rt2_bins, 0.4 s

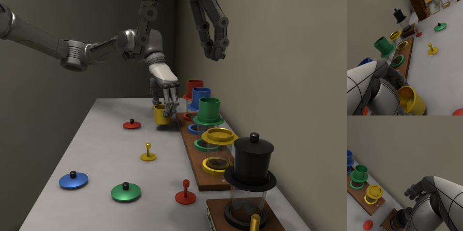R 684 -119 296, 0 0 -100, 94 34 0, 104, tips 9 -10 133, 25 112 135, 7 113 135, -11 113 131. L 629 295 66, 0 0 -100, -65 76 0, 47, tips 13 -17 134, 26 -79 136, 7 -79 136, -11 -44 64. Camera 704 -569 344, -4 95 -32, 100 5 2

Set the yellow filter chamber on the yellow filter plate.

0 128 128 128 128 128 128 0 128 128 128 128 128 128 128 128 128 128 128 128 149 90 181 128 128 128 176 128 128 128 128 128 128 128 128 128 128 127 127
